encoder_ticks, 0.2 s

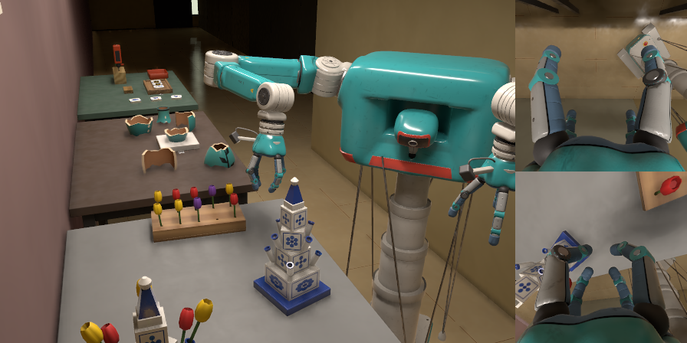R joints 75 75 -68 122 83 -81 -88, 439 -289 180, 24 -1 -97, -86 47 -21, 38, tips 0 -26 123, 26 0 124, 0 26 123, -27 0 124. L joints 90 52 -70 83 -82 96 -39, 521 218 249, 0 0 -100, 0 -100 0, 126, tips 0 73 123, 73 0 123, 0 -73 123, -73 0 123. Torso joints 457. Base. Camera 1396 175 679, -82 -41 -40, -45 89 0
2905,2905,1273,3433,2989,1132,1049,38,0,-26,123,26,0,124,0,26,123,-27,0,124,3077,2639,1254,2998,1121,3146,1605,126,0,73,123,73,0,123,0,-73,123,-73,0,123,457,0,0,2048

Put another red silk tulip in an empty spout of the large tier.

2863,2988,1277,3422,3056,1133,1018,39,0,-26,123,26,0,124,0,26,123,-27,0,124,3077,2639,1254,2998,1120,3146,1605,126,0,73,123,73,0,123,0,-73,123,-73,0,123,457,0,0,2048
